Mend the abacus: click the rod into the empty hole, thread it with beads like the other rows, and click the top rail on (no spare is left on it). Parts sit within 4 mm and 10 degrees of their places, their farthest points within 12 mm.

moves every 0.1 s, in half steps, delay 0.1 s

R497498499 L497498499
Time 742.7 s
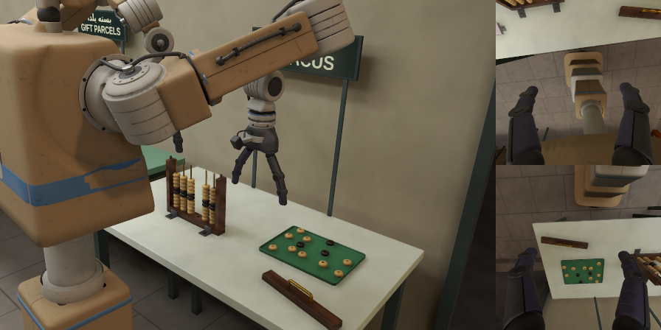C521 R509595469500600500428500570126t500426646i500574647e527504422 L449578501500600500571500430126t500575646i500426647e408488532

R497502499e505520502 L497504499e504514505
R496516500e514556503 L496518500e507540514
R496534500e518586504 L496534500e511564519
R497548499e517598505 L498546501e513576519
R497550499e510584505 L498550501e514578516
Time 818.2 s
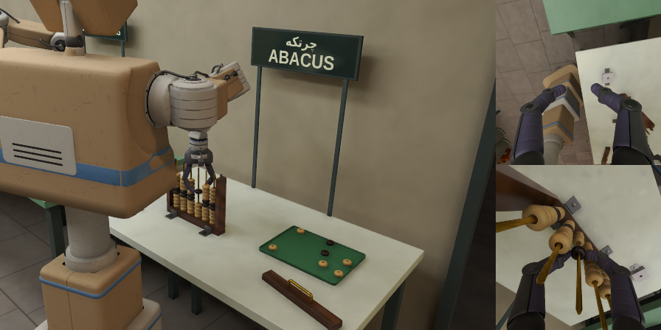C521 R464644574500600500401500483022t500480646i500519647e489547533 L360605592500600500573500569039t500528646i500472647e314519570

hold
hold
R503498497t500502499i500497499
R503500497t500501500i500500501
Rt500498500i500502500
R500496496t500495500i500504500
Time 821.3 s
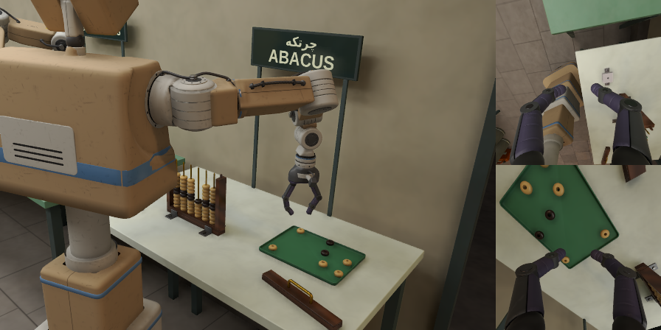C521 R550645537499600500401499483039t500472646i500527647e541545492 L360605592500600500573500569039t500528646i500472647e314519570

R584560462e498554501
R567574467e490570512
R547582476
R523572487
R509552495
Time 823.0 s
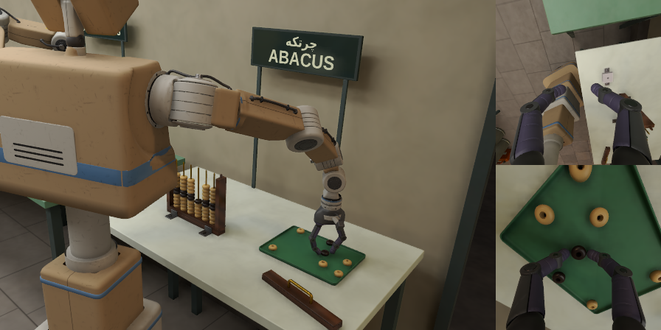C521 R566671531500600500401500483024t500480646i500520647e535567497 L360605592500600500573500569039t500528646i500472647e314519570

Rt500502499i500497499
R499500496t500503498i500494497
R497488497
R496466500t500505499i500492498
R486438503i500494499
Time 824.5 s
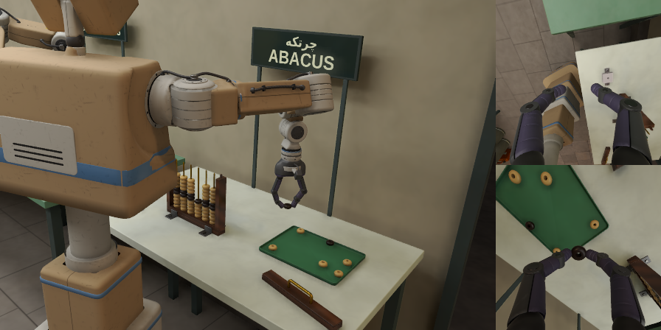C521 R531636546501600500401501483020t500482647i500519647e537543498 L360605592500600500573500569039t500528646i500472647e314519570

R405442537e460452553
R405442537e451450557
R407446537e445452554
R406450539e439460555
R404454540e433466555
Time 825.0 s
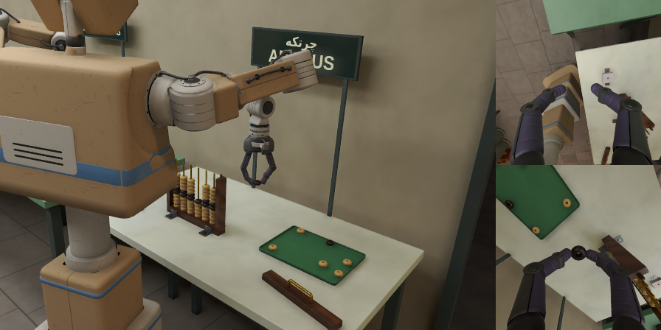C521 R507622556501600500401501483020t500482647i500519647e525530512 L360605592500600500573500569039t500528646i500472647e314519570

R403460538e429468550
R399462539501500502500e421472551
R399470539e416482548
R398478542
R403490538
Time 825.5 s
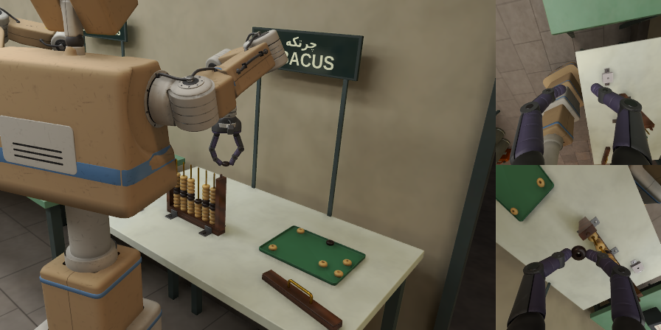C521 R482613567501600500401501483020t500482647i500519647e505524524 L360605592500600500573500569039t500528646i500472647e314519570

R414502534
R434516524
R462524514
R486522503
R497512499
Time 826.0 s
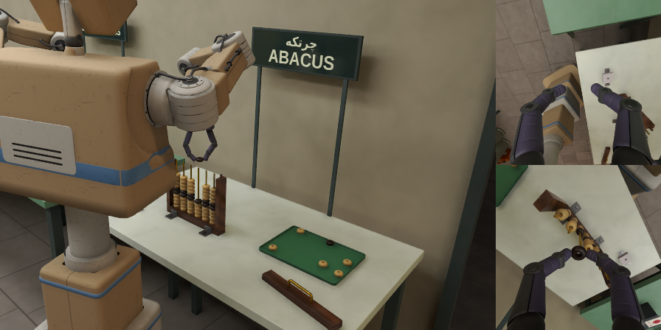C521 R464616575501600499401500483020t500482647i500519647e491529531 L360605592500600500573500569039t500528646i500472647e314519570

hold
hold
hold
R502506495
R504518494
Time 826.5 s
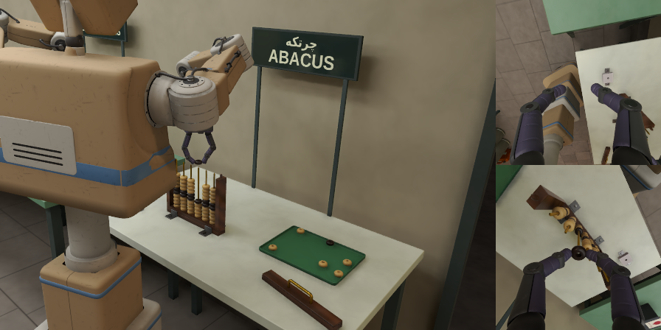C521 R464617575500600500401500483020t500482647i500519647e491529531 L360605592500600500573500569039t500528646i500472647e314519570

R504526494
R502528495
R500544496
R501560497
R501574497
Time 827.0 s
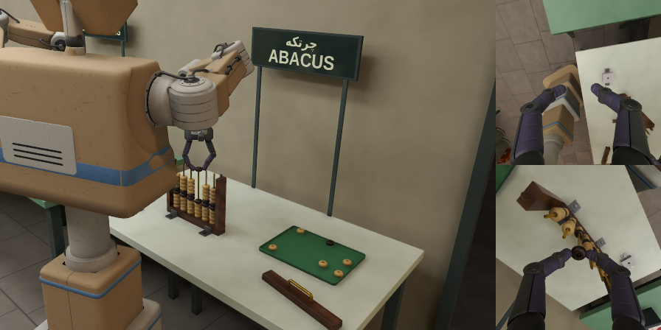C521 R464627574500600500401500483020t500482647i500519647e491537532 L360605592500600500573500569039t500528646i500472647e314519570

R500578496
R502566495
R500548496
R501524497
R501508497
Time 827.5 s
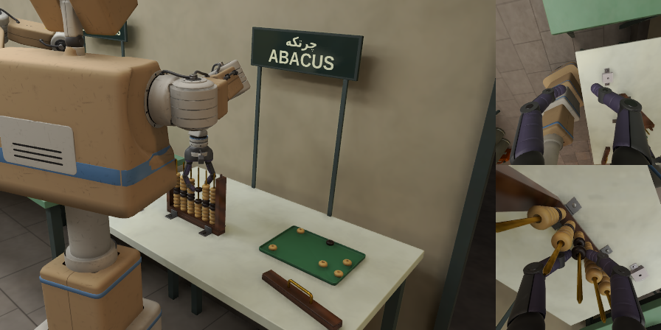C521 R464644574500600499401500483020t500482647i500519647e488547533 L360605592500600500573500569039t500528646i500472647e314519570

hold
hold
R500500496501502502500t500502499i500496499
Rt500499500i500499500
Rt500498500i500502500
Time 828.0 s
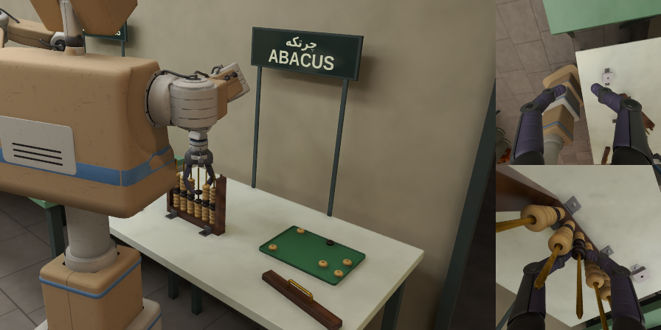C521 R464644574500600500401500484021t500481647i500519647e489548533 L360605592500600500573500569039t500528646i500472647e314519570

R501494497t500496500i500505500
R501476497t500490500i500510500
R500452496t500492499i500508499
R502422495i500505499e505442496
R502404495i500501500e506434493
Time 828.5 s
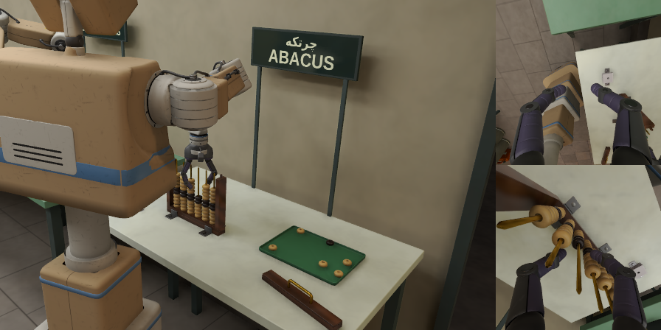C521 R464636574500600500401500484039t500472646i500528647e491541533 L360605592500600500573500569039t500528646i500472647e314519570

R505392496e505430490
R508398493
R519416487
R534442477
R554472463
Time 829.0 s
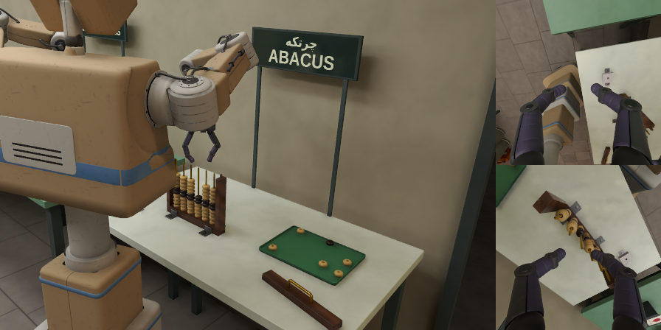C521 R468613572500600501401500484040t500471646i500528647e496526528 L360605592500600500573500569039t500528646i500472647e314519570

R574490451
R584506445
R594514442t500501500
R595522439
R593526440e569508449
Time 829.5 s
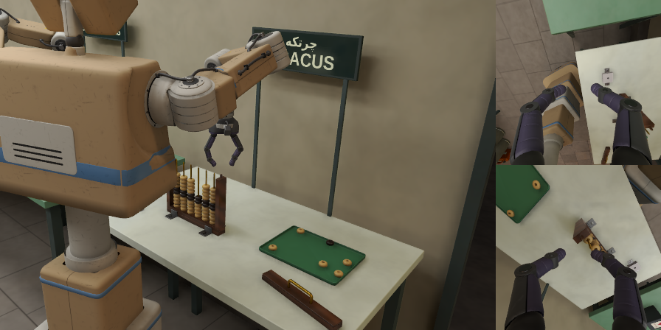C521 R489615559499600501401499484039t500472646i500528647e518526517 L360605592500600500573500569039t500528646i500472647e314519570

R592530443
R590534443
R590540443
R586542445
R586544445
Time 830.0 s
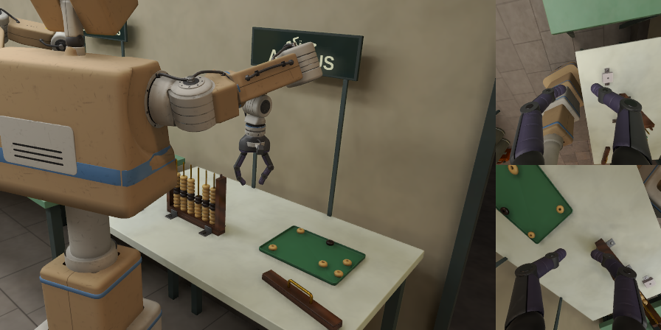C521 R513625545499600500401499484039t500472646i500528647e534531501 L360605592500600500573500569039t500528646i500472647e314519570

R586546445
R585546447
R586548445
R586548445e527542445
R586546445e521548447
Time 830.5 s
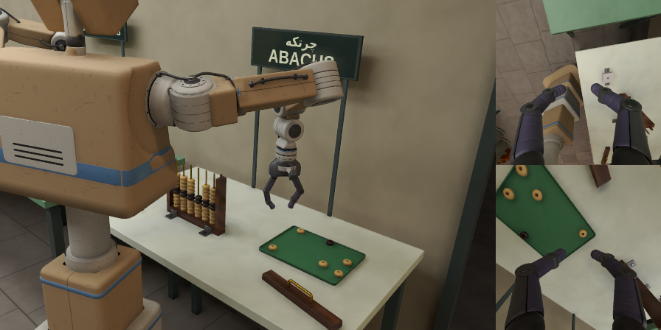C521 R535638531499600500401499484039t500472646i500528647e543540486 L360605592500600500573500569039t500528646i500472647e314519570

R585546447e518538455
R584548445
R579552449
R573560454
R557572464
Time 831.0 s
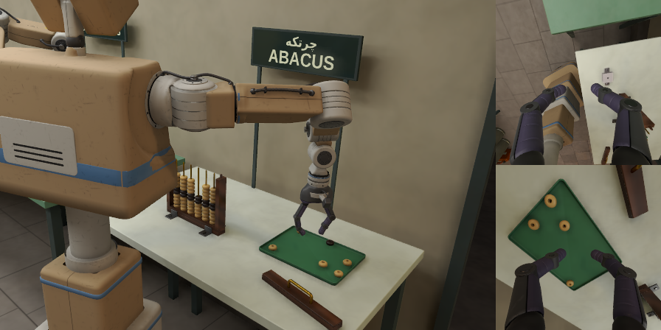C521 R557653518498600500401499484039t500472646i500528647e546549476 L360605592500600500573500569039t500528646i500472647e314519570

R537576473
R518566485
R506546493501500497500
R499522498
hold
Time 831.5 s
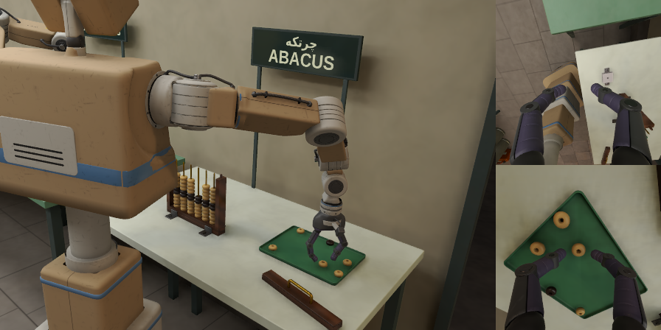C521 R562668515499600500401499484039t500472646i500528647e544558480 L360605592500600500573500569039t500528646i500472647e314519570

hold
hold
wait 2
R496496501
R494496502
hold
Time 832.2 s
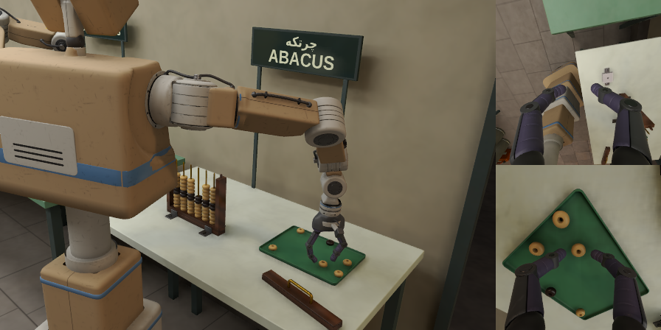C521 R562667515500600500401500484039t500472646i500528647e544558480 L360605592500600500573500569039t500528646i500472647e314519570

hold
R497496499
hold
R497500499t500504500i500494499
R499510498500498500500
R501516497t500504500i500494499
R499514498t500504500i500495500
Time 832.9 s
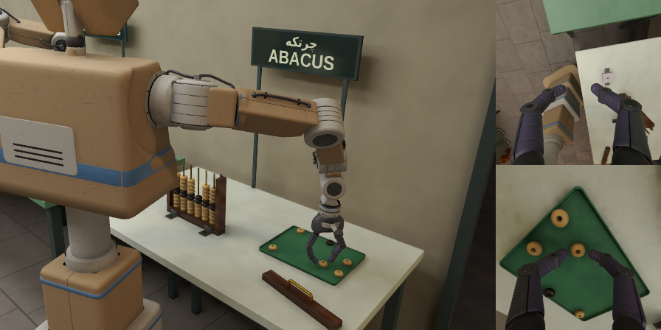C521 R562670515499600500401499483030t500476646i500523646e544559481 L360605592500600500573500569039t500528646i500472647e314519570

R497508499t500504500i500496500
Rt500504500i500496500
R499498498t500504500i500496500
R499498498t500501500i500498500
R497492499t500502499i500495498
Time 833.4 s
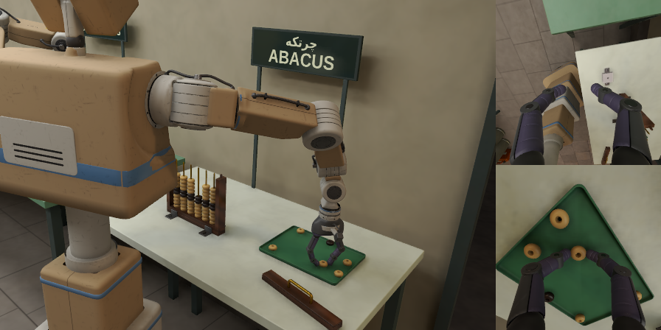C521 R562671516500600500401500483022t500480646i500519647e543560482 L360605592500600500573500569039t500528646i500472647e314519570

R496472500
R491446503t500504499i500494498
R476420511
R457408522i500496499
R440412533
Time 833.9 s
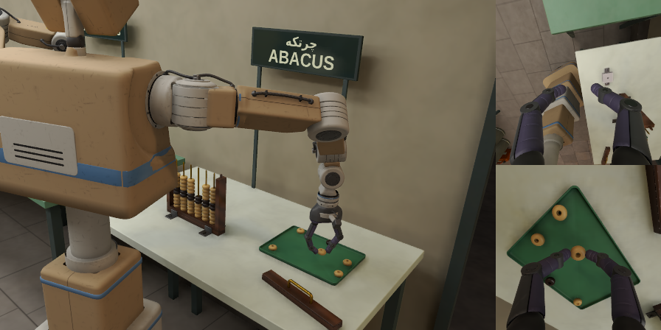C521 R558657518500600501401500483021t500480646i500518646e546552477 L360605592500600500573500569039t500528646i500472647e314519570

R426422542
R417430548
R414434549
R414436549
R414436549
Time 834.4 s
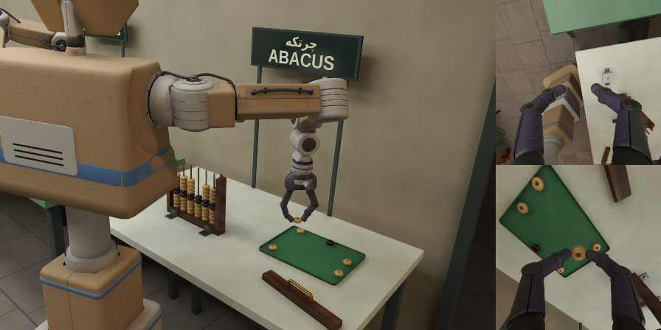C521 R538639530500600501401500483021t500480646i500518646e544544483 L360605592500600500573500569039t500528646i500472647e314519570

R414436549
R414438549e467458568
R414440549e458442571
R410440550e450440572
R408446551e447454569
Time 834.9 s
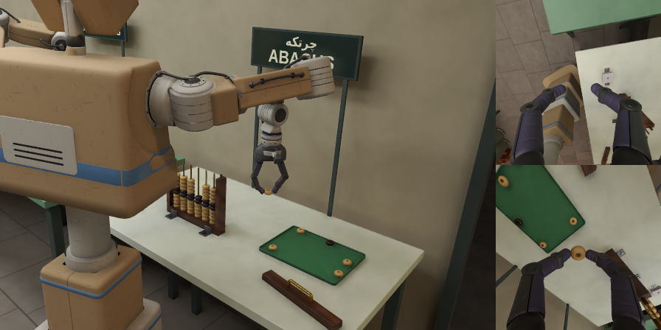C521 R516624544500600500401500483021t500480646i500518646e536533499 L360605592500600500573500569039t500528646i500472647e314519570

R406452552e440464569
R406460552e429464569
R403464555e422468567
R405470554
R403478555
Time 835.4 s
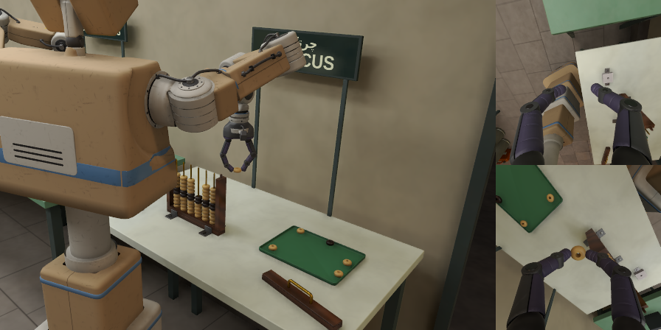C521 R491614558500600500401500483021t500481646i500518646e518524516 L360605592500600500573500569039t500528646i500472647e314519570

R403486555
R401492556
R410502550
R424512543
R452522526
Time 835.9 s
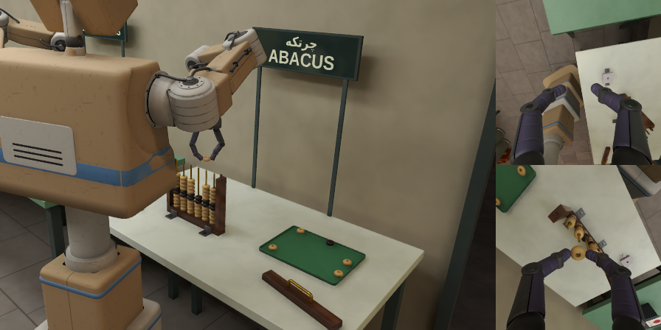C521 R467613572500600499401500483021t500481646i500518646e495526529 L360605592500600500573500569039t500528646i500472647e314519570

R475524513
R494516502
hold
hold
hold
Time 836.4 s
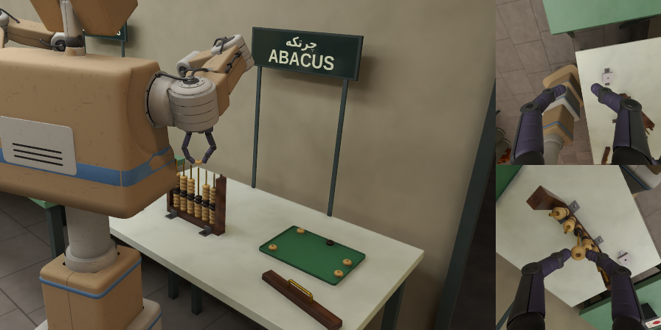C521 R464617575500600500401500483021t500481646i500518646e491529531 L360605592500600500573500569039t500528646i500472647e314519570

hold
hold
R504498494
hold
R504498494
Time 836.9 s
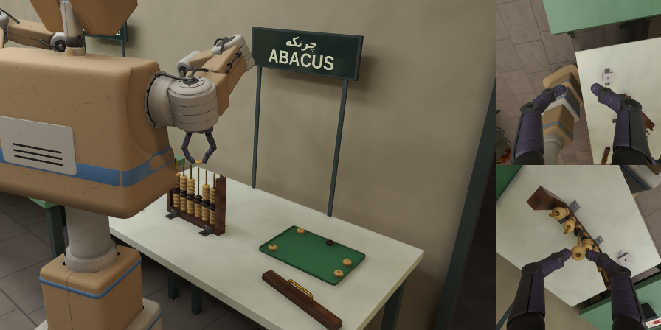C521 R464617574500600500401500483021t500481646i500518646e492529530 L360605592500600500572500569039t500528646i500472647e314519570

hold
hold
hold
R499508496
R499518496
R500526496
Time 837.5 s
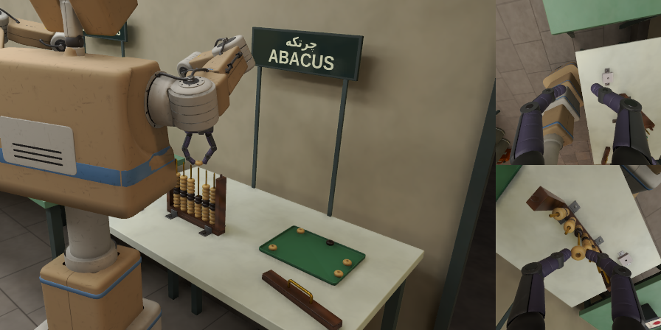C521 R464619574500600500401500483021t500481646i500518646e491531531 L360605592500600500573500569039t500528646i500472647e314519570

R501528497
R501544497
R501560497
R502574495e488544509
R500580496
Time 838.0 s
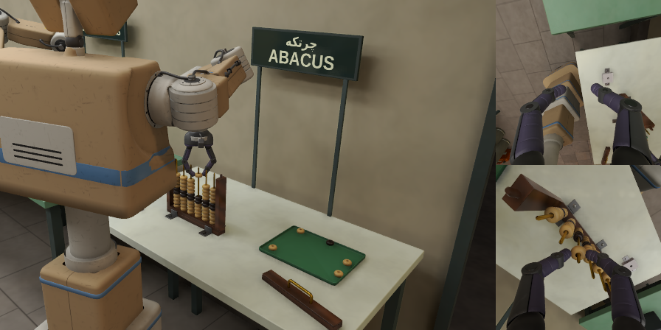C521 R464633574500600499401500483021t500481646i500518646e490539532 L360605592500600500573500569039t500528646i500472647e314519570

R500566496
R500548496
R503522497
R501508497
R501500497
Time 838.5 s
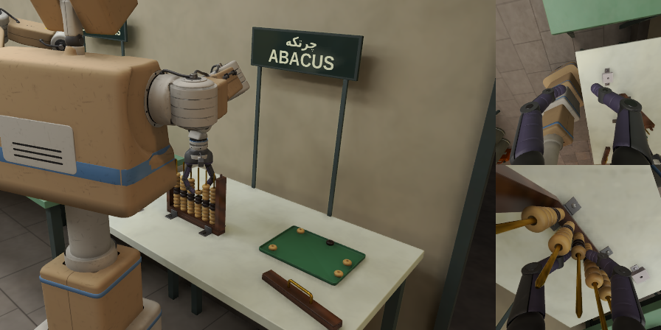C521 R464644574500600500401500483021t500481646i500518646e488546533 L360605592500600500573500569039t500528646i500472647e314519570

hold
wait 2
R500498496t500502500i500498500
R500500496t500499500i500499500
Rt500498500i500502500
R501494497t500496500i500504500
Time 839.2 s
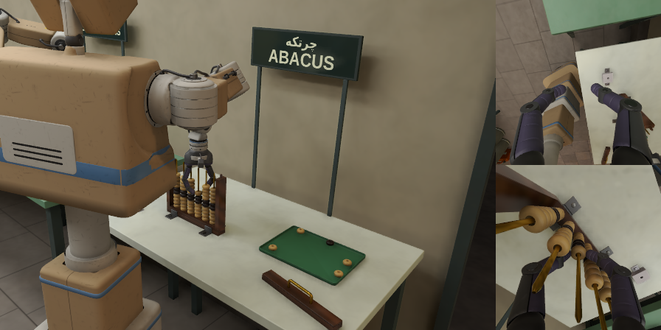C521 R464645574500600500401500483023t500479646i500519647e488547533 L360605592500600500573500569039t500528646i500472647e314519570

R501474497t500493500i500508500
R500450496
R502424495
R503402497
R505392496
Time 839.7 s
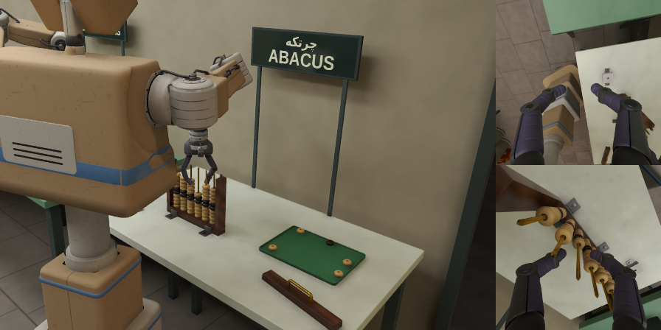C521 R464631574500600500401500483038t500472646i500527647e491537532 L360605592500600500573500569039t500528646i500472647e314519570

R508394493
R520416486
R537446478
R561472469498496501500
R579492460500492500500e565486469
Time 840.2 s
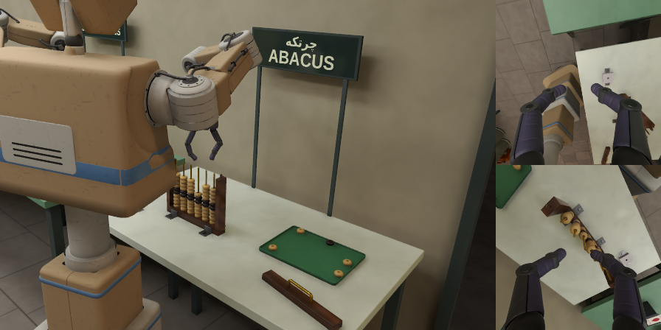C521 R472612571500600500402500482038t500472646i500527647e500525527 L360605592500600500573500569039t500528646i500472647e314519570

R591506453500490500500e573492462
R596512449500486500500e574498458
R598516449498484501500
R602522447499482498500
R601528450499484498500
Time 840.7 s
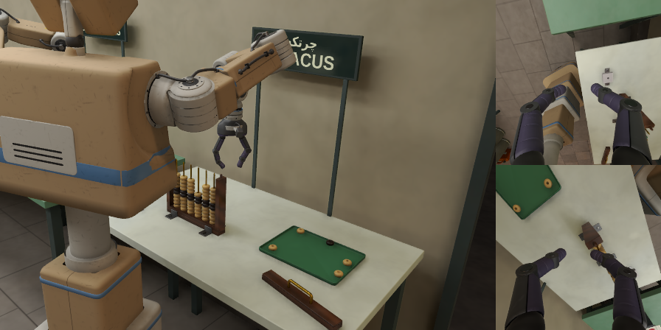C521 R496616559500600500405500470038t500472646i500527647e520525514 L360605592500600500573500569039t500528646i500472647e314519570

R597532451499484498500
R597534451500484500500
R593536453500482500500
R595540452499482498500
R595540452499484498500e538534454
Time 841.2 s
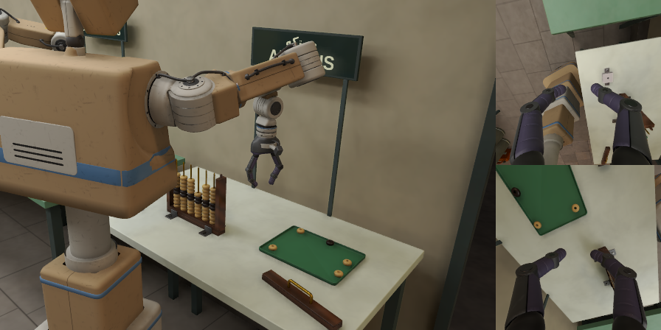C521 R522626547500600500410500455038t500472646i500527647e534531500 L360605592500600500573500569039t500528646i500472647e314519570

R593540453500484500500e539544449
R593540453500484500500e533542451
R595542450499482498500e525540459
R593540453501482497500e517534466
R591538453501482497500e516534468
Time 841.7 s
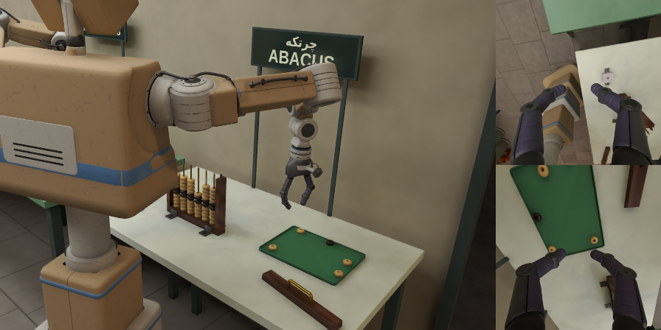C521 R546637535499600500418499443038t500472646i500527647e542541488 L360605592500600500573500569039t500528646i500472647e314519570

R593540453501482497500e511534477
R591538453499484498500e505536490
R591542453499484498500e500540500
R587546457499486498500e492544514
R581554459502488499500e489556528
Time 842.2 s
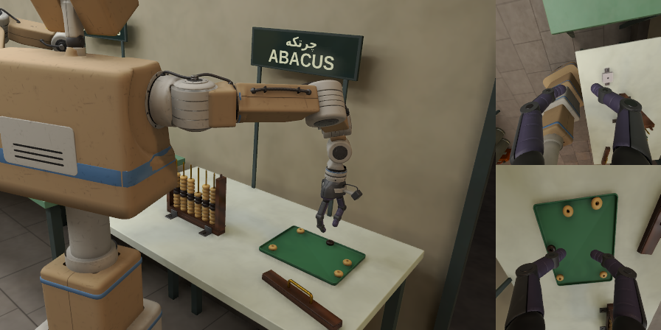C521 R570649523499600499427499432038t500472646i500527647e544550485 L360605592500600500573500569039t500528646i500472647e314519570

R565568468502490499500e476572539
R545576477e464586547
R523564487e460580542
R507546495e464564530
R498522501e477538517
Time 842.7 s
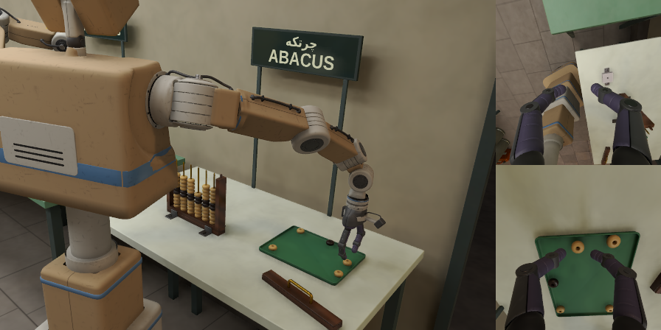C521 R581666518499600500430499429038t500472646i500527647e536568494 L360605592500600500573500569039t500528646i500472647e314519570

R496506500e488518509
hold
hold
hold
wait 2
R491494499
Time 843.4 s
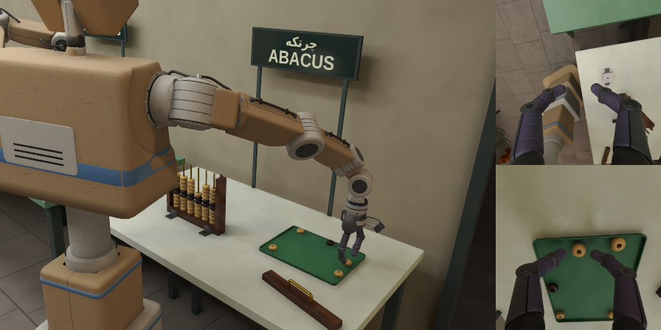C521 R581667518500600500430500429038t500472646i500527647e535570494 L360605592500600500573500569039t500528646i500472647e314519570

hold
R493494498
hold
hold
R496508495499500498500t500505500i500495500
R498520494
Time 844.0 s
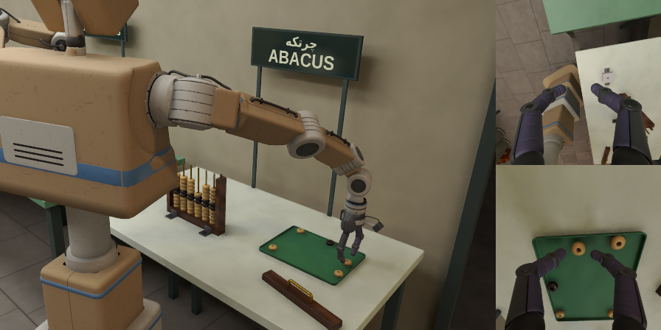C521 R581668518500600500430500429037t500473646i500526647e535570494 L360605592500600500573500569039t500528646i500472647e314519570

R497518497t500505500i500495500
R495508498t500505500i500495500
R495502498t500505500i500495500
Rt500505500i500495500
R497498497t500501500i500499500
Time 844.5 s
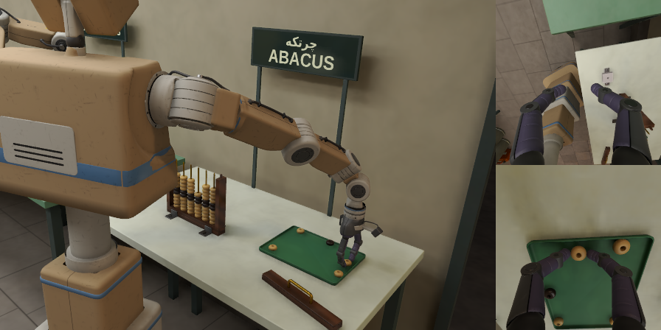C521 R581671518500600500430500429023t500480646i500520647e533575496 L360605592500600500573500569039t500528646i500472647e314519570

R497494497t500503499i500494498
R495476498
R489452500t500504498
R470426507
R451412516
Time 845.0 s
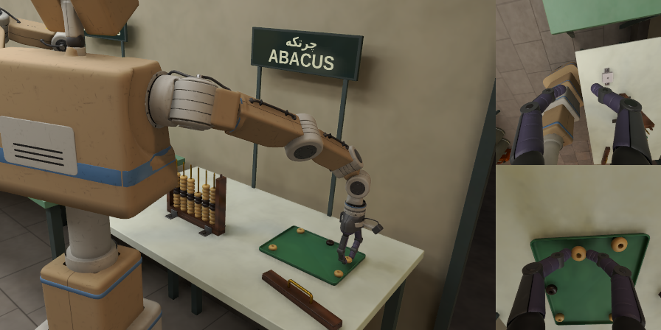C521 R580666519501600500430500429022t500481646i500519646e539565491 L360605592500600500573500569039t500528646i500472647e314519570

R429414528t500504499
R413426536
R403438542
R401446545
R399450544
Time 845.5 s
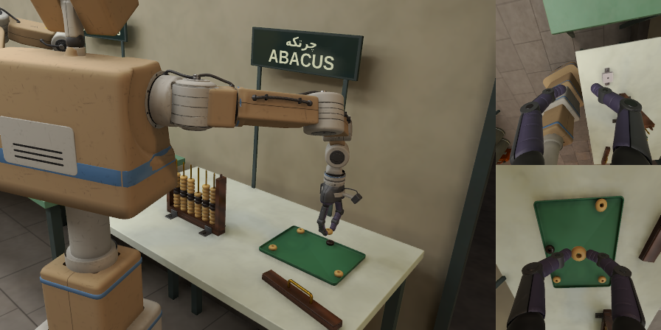C521 R561647528501600500430501428021t500481646i500519646e544552483 L360605592500600500573500569039t500528646i500472647e314519570

R397450544e490476536
R399450544e485466546
R401450545e480456554
R399450544e473452559
R399448544e467448561
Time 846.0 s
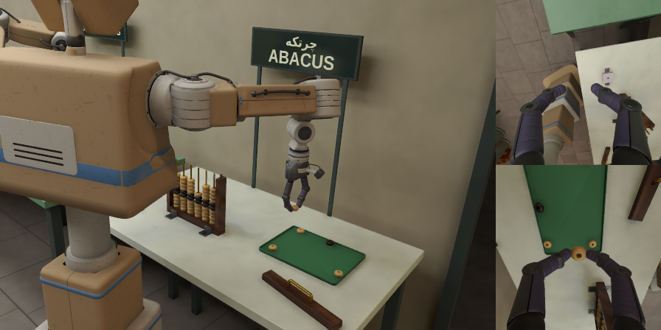C521 R533633541501600500430501429021t500481646i500519646e541542493 L360605592500600500573500569039t500528646i500472647e314519570

R401450543e460452564
R403450544e453456564
R403452544501500502500e448458562
R400452546e442464562
R397456544e434466563
